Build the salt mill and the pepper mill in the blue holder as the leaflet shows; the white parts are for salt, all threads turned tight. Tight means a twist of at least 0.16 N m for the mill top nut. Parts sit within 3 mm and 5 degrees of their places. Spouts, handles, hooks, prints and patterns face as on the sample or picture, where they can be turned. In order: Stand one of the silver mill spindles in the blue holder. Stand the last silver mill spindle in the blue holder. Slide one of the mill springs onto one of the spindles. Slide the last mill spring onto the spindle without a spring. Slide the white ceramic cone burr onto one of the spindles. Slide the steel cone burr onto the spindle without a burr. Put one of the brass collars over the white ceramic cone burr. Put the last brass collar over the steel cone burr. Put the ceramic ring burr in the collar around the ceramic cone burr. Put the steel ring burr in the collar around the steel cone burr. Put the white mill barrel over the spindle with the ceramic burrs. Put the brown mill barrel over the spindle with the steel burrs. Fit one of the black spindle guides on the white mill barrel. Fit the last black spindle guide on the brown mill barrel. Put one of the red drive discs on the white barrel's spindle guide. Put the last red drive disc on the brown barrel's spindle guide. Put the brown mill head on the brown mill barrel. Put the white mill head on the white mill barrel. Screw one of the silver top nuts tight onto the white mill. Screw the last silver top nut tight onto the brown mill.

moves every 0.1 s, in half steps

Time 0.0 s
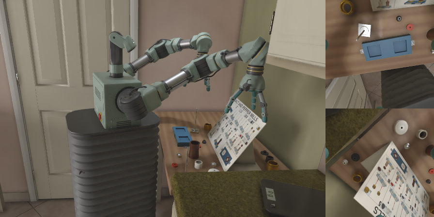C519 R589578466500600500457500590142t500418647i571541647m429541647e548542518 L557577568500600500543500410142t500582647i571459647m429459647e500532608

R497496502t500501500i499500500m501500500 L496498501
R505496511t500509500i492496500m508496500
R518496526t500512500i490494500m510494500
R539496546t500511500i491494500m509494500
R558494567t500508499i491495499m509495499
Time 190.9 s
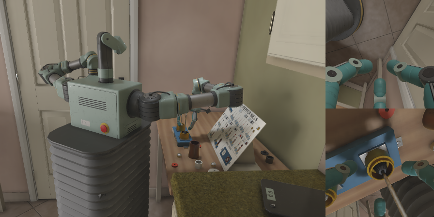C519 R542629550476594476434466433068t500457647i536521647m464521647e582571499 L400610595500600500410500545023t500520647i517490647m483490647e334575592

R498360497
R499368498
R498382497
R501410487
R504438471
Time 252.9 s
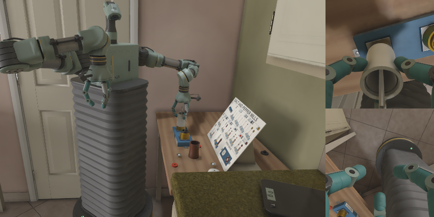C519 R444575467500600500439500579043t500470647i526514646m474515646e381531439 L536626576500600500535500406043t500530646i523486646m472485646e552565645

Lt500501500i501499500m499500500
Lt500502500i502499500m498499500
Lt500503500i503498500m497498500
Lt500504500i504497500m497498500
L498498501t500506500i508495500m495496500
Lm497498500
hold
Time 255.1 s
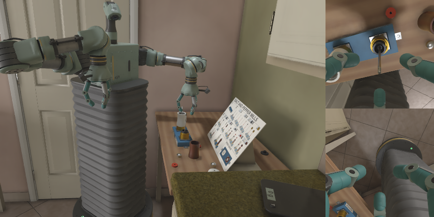C519 R444575467500600500439500579043t500470647i526514646m474515646e381531439 L542607544500600501535501406062t500539646i534481646m466480646e558554614

L520552373
L521558374
L521564379
L519572386
L518576398497502499500
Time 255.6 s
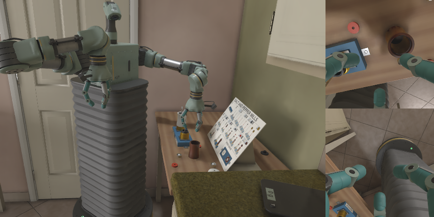C519 R444575466500600500439500579043t500470647i526514646m474515646e381531440 L546620518500600501535501406062t500539646i534481646m466480646e554560590

L513574423
L508564451
L504540478
hold
L500504500
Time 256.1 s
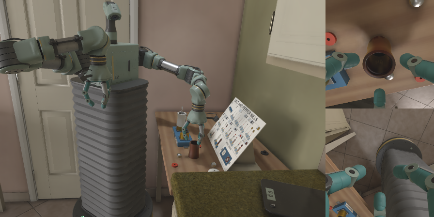C519 R444575467500600500439500579043t500470647i526514646m474515646e381530440 L548631509500600500534500406062t500539646i534481646m466480646e549566580

hold
hold
L499500503
L502508503
L503518505502500499500
L503526505
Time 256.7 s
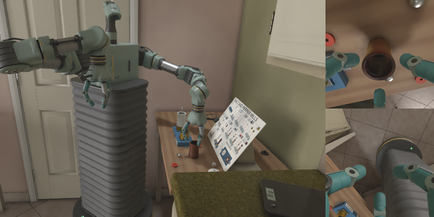C519 R444575467500600500439500579043t500470647i526514646m474515646e381530440 L548632509500600500534500406062t500539646i534481646m466480646e548567580

L501530504
L499530503
L499526503
L499518503e491522497
Le493516497
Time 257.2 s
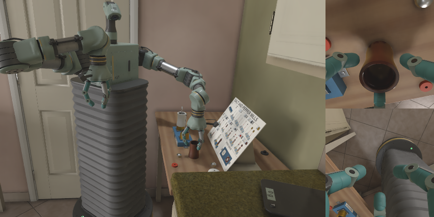C519 R444575467500600500439500579043t500470647i526514646m474515646e381530440 L548638509500600501534501406062t500539646i534481646m466480646e547571579

hold
hold
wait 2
Lt500496500i496502500m504502500
hold
Lt500496500m504502500
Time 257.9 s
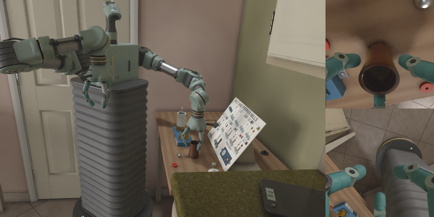C519 R444575467500600500439500579043t500470647i526514646m474515646e381531440 L548639509500600501534500406057t500536646i532482646m469481646e547572580

Lt500496500i497502500m504503500
Lt500496500i497502500m504503500
Lt500496500i497502500
Lt500496500i497502500m504502500
Lt500501500i500500501m499500500
Lt500495498i493504498m507504497
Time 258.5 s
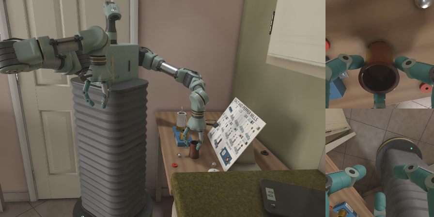C519 R444575467500600500439500579043t500470647i526514646m474515646e381531440 L548639509500600501534500406049t500532646i529484647m472484647e547572580

Lt500489496i485508495m515509494
Lt500483494i479511491m521512491
Li481511492
L498490504m519511492
L498478504498500501500
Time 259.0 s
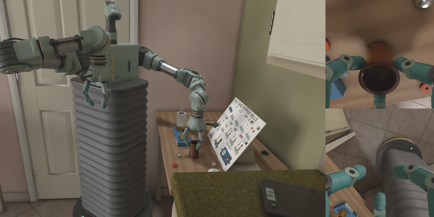C519 R444575467500600500439500579043t500470647i526514646m474515646e381531440 L548638509500600501534501406044t500530646i527485646m474485646e547572580

L499456506
L499428506
L498400511
L495380521
L492372534500498500500
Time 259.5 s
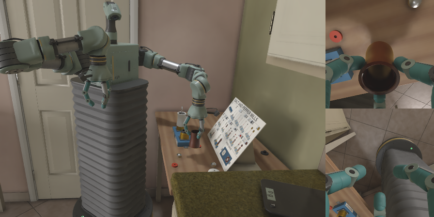C519 R444575467500600500439500579043t500470647i526514646m474515646e381531440 L548622511500600500534500406044t500530646i527485646m474485646e550563582

L488370547
L484376562
L481384576
L479396590e523444569
L475408602e522458582
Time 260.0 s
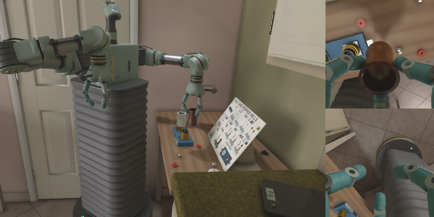C519 R444575467500600500439500579043t500470647i526514646m474515646e381531440 L545600523500600499535499406044t500530646i527485646m474485646e556548592

L473426610e518470587
L471444614e515478594
L474468605e511486587
L480490584e506500566
L487504555e504506548
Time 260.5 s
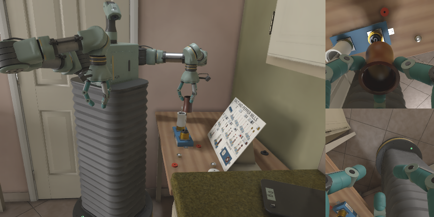C519 R444575467500600500439500579043t500470647i526514646m474515646e381530440 L540590545500600499535499406044t500530646i527485646m474485646e559544610

L491506530e502512525
Le501508509
hold
hold
hold
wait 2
